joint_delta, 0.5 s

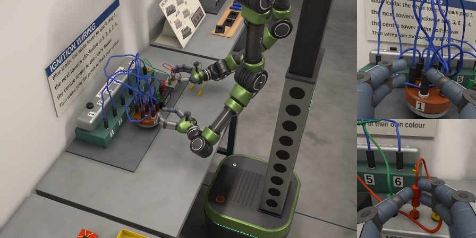R joints -27 -11 65 146 -35 -68, 485 -31 82, 99 10 -4, 10 -99 13, 5, tips 0 -13 145, 12 10 147, -12 10 147. L joints 62 -11 64 85 -109 -43, 395 318 136, 98 -10 16, -10 -99 0, 28, tips 0 23 146, 12 -22 147, -12 -22 147. Torso joints 798. Base. Camera -205 1598 1420, 28 -68 -68, -93 -38 0

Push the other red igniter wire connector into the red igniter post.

R493509479525498485495t500506498i500496498m500494498 L500500500500500500499t500500500i500501500 B500500500
